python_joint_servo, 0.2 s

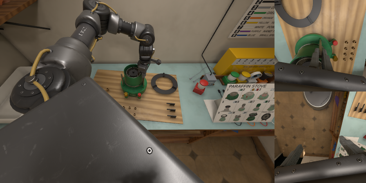R joints 133 43 -113 139 -72 26 -148, 375 -274 444, 0 0 -100, 48 88 0, 110. L joints 93 47 -114 95 -68 0 -112, 518 378 210, 0 0 -100, -94 -35 0, 10. Torso joints 895. Base. Head 43 56. Camera 102 49 779, 41 39 -83, 69 -73 0
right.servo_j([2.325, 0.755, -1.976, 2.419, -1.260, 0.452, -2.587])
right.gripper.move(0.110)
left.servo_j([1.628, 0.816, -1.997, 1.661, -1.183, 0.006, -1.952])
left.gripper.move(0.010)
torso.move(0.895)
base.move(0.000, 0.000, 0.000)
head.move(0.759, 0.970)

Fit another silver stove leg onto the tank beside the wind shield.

left.servo_j([1.615, 0.814, -1.998, 1.653, -1.172, -0.002, -1.956])
left.gripper.move(0.000)
